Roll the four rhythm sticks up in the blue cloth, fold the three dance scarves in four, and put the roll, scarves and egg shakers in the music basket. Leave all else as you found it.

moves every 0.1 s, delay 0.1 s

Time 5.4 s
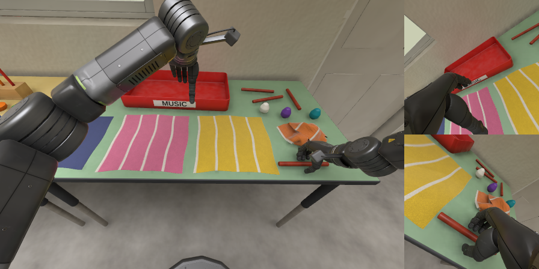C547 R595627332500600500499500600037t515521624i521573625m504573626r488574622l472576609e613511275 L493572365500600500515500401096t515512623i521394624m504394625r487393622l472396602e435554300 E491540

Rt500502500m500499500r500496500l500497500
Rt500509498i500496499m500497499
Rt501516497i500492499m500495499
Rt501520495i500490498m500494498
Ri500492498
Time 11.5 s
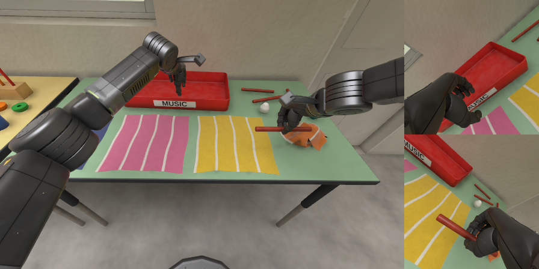C547 R568595346500600500500500600013t515532624i520559626m504560625r488560622l472557609e597494271 L482590394501599511489511401041t515481624i521425625m504425625r488424622l472422610e437562300 E491540

E526588
E528597
E525585
R499500499t500519494m500496499 E516556
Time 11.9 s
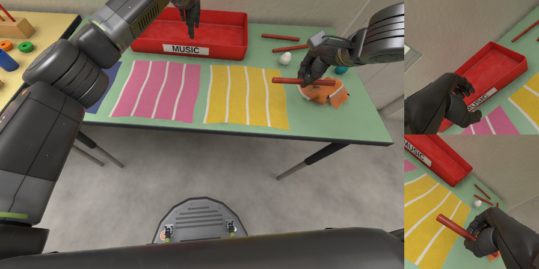C565 R579590343500600500509500600013t515532624i520559626m504560625r488560622l472557609e600488266 L497585399502599511481511402041t515481624i521425625m504425625r488424622l472422610e443557310 E497558

hold
hold
hold
hold
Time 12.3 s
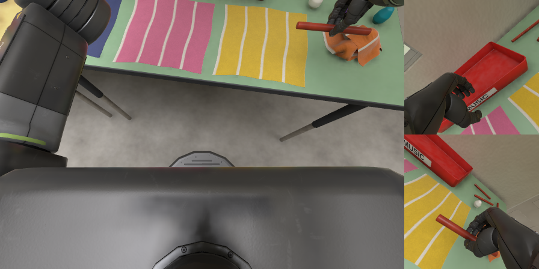C576 R584587342500600500514500599013t514532624i520559625m504560625r488560622l472557609e602486264 L506582402503599510475511404041t515481624i521425625m504425625r488424622l472422610e447554316 E500569

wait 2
E500497
E500481
E500452
E500421
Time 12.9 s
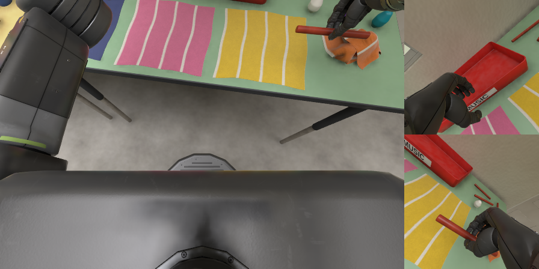C572 R584588341500600500514500599013t514532624i520559625m504560625r488560622l472557609e602487263 L506583401503599510475511404041t515481624i521425625m504425625r488424622l472422610e447555315 E500565

E500402
E500403
E500425
hold
